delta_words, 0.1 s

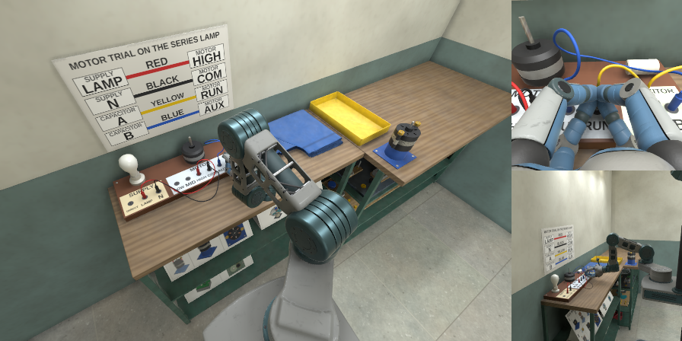R -101 685 693, -52 27 81, 68 70 20, 3, tips 0 -8 155, 8 0 155, 0 14 157, -13 0 157. Base. Camera 750, 0 74 67, 100 0 0

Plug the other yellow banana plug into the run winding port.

R right 1 down 3 near 1 tipaway 0 close 3t500513492i479500486m500476485r526500483
